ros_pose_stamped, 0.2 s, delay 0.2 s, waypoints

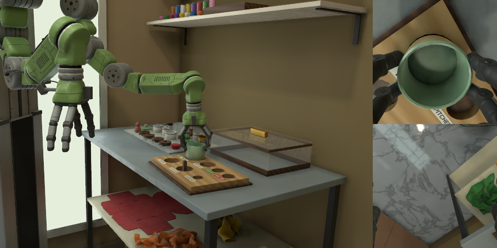R 323 -373 209, 0 0 -100, 0 100 0, 126, tips 18 -74 147, 18 74 147, -18 74 147, -18 -74 147. L 572 163 72, 7 12 -99, 100 2 7, 64, tips 19 40 147, 18 -40 146, -18 -40 146, -18 39 147. Base. Camera 737 -1198 429, -15 97 -19, 99 16 3
right_pose: {position: {x: 0.3231, y: -0.3733, z: 0.2090}, orientation: {x: 0.000, y: -1.000, z: -0.001, w: 0.001}}
right_gripper: {position: 0.1261}
right_thumb: {thumb_x: 0.0184, thumb_y: -0.0738, thumb_z: 0.1467}
right_index: {index_x: 0.0184, index_y: 0.0736, index_z: 0.1467}
right_middle: {middle_x: -0.0184, middle_y: 0.0736, middle_z: 0.1467}
right_ring: {ring_x: -0.0184, ring_y: -0.0736, ring_z: 0.1467}
left_pose: {position: {x: 0.5721, y: 0.1626, z: 0.0716}, orientation: {x: -0.695, y: -0.716, z: -0.065, w: 0.018}}
left_gripper: {position: 0.0640}
left_thumb: {thumb_x: 0.0187, thumb_y: 0.0401, thumb_z: 0.1465}
left_index: {index_x: 0.0184, index_y: -0.0399, index_z: 0.1463}
left_middle: {middle_x: -0.0184, middle_y: -0.0403, middle_z: 0.1463}
left_ring: {ring_x: -0.0184, ring_y: 0.0393, ring_z: 0.1466}
base: {forward: 0.0000, left: 0.0000, turn_left: 0.000}

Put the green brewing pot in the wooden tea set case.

right_pose: {position: {x: 0.3232, y: -0.3732, z: 0.2091}, orientation: {x: 0.000, y: -1.000, z: 0.000, w: 0.000}}
left_pose: {position: {x: 0.5721, y: 0.1626, z: 0.0616}, orientation: {x: -0.696, y: -0.715, z: -0.065, w: 0.017}}
left_gripper: {position: 0.0490}
left_thumb: {thumb_x: 0.0185, thumb_y: 0.0285, thumb_z: 0.1452}
left_index: {index_x: 0.0184, index_y: -0.0227, index_z: 0.1436}
left_middle: {middle_x: -0.0184, middle_y: -0.0230, middle_z: 0.1436}
left_ring: {ring_x: -0.0184, ring_y: 0.0226, ring_z: 0.1444}
base: {forward: -0.0001, left: 0.0000, turn_left: 0.000}
